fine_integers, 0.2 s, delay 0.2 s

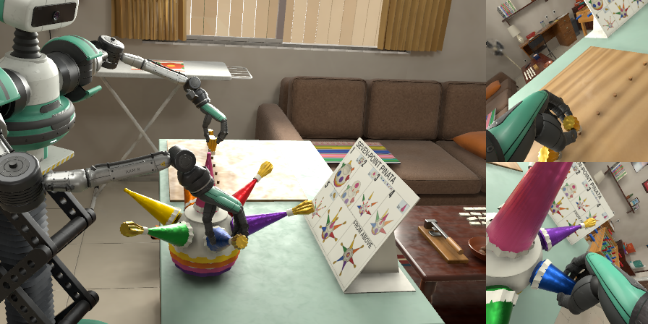R 635 -158 159, 8 -16 -98, 82 57 -3, 31, tips 15 24 124, 21 71 125, 4 68 125, -13 65 122, -27 85 109. L 347 648 90, 2 -16 -99, -99 -13 1, 22, tips 15 -25 124, 21 -63 125, 4 -60 126, -13 -56 122, -28 -58 109. Base. Camera 938 -1227 801, -23 90 -37, 96 27 7
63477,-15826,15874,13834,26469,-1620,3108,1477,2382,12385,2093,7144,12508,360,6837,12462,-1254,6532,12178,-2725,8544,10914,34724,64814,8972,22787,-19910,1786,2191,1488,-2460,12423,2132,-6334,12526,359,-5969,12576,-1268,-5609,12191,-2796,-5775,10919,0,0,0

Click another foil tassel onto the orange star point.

59718,-17695,15857,17772,24211,-1948,1610,1693,4265,11904,2065,6017,12235,386,6237,12280,-1244,6401,12154,-2726,8429,10914,40753,56662,13640,21830,-18001,2620,720,1586,-4360,11923,2032,-5334,12226,459,-5170,12276,-1269,-5605,12193,-2779,-5821,10919,0,-16,-1
